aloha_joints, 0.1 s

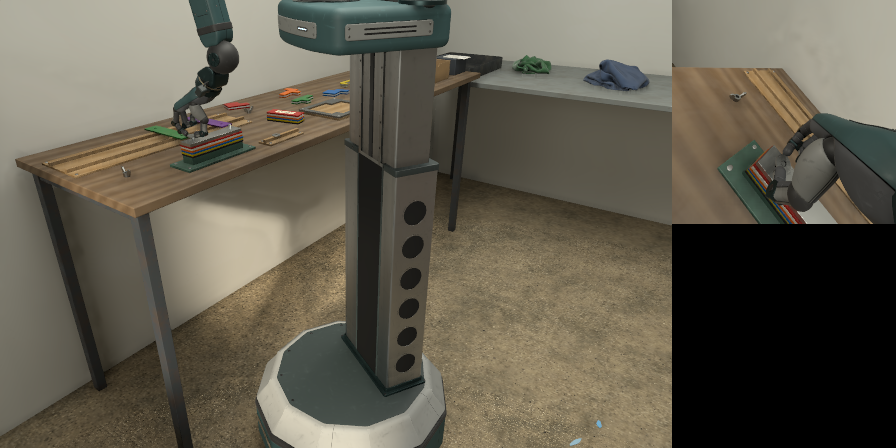R joints 50 63 130 -50 0, 323 -287 923, 0 0 -100, 65 -76 0, 11, tips 17 29 107, 18 64 108, 6 45 64. Torso joints 881. Base. Camera 521 1060 1325, -37 -81 -45, -91 41 -1
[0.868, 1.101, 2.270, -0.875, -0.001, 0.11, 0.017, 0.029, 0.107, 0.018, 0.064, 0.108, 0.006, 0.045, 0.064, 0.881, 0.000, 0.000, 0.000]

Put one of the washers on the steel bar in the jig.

[0.867, 1.114, 2.263, -0.882, 0.000, 0.00, 0.017, 0.031, 0.105, 0.018, 0.059, 0.106, 0.006, 0.045, 0.064, 0.881, 0.000, 0.000, 0.000]
